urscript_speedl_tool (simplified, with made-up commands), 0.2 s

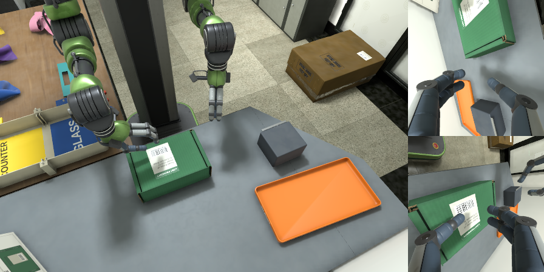R -173 677 421, 64 74 19, 71 -67 21, 40, tips 0 -29 145, 12 28 146, -12 28 146. L 34 658 514, -3 72 -70, 4 70 72, 40, tips 0 29 145, 12 -28 147, -12 -28 146. Base. Camera 821, 0 84 55, 100 0 0

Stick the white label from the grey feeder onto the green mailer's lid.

right: speedl(in_tool([0.013, 0.018, 0.139, 0.03, 0.02, -0.02]), a=5)
right: rq_move(174)
right: set_thumb([0.000, 0.000, 0.000])
right: set_index([0.000, 0.000, 0.000])
right: set_middle([0.000, 0.000, 0.000])
left: speedl(in_tool([0.000, 0.000, 0.000, 0.00, 0.00, 0.00]), a=5)
left: rq_move(175)
left: set_thumb([0.000, 0.000, 0.000])
left: set_index([0.000, 0.000, 0.000])
left: set_middle([0.000, 0.000, 0.000])
set_base([0.000, 0.000, 0.00])
